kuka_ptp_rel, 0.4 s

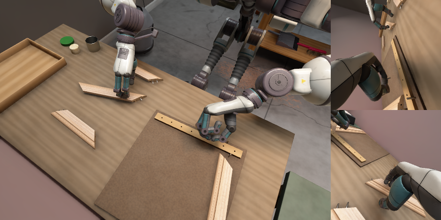R joints 138 65 -105 122 61 -52 49, 724 -223 37, 11 3 -99, 94 32 12, 52, tips 21 22 153, 30 94 155, 6 94 154. L joints 143 58 -113 122 41 -35 11, 780 156 69, 69 16 -70, -34 94 -11, 0, tips 24 -49 133, 28 -66 136, 8 -55 81. Torso joints 292. Base. Camera 1097 162 640, -49 -28 -83, -53 85 3

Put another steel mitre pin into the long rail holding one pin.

R: GRIP(51.1)
L: PTP_REL {A1 3.82, A2 -3.39, A3 -2.40, A4 -3.10, A5 13.14, A6 -0.63, A7 -1.24}
L: GRIP(0.6)
L: SET_thumb({thumb_x 0.9, thumb_y -5.1, thumb_z -2.0})
L: SET_index({index_x 2.0, index_y 6.2, index_z -3.6})
L: SET_middle({middle_x 0.0, middle_y -1.0, middle_z -1.9})
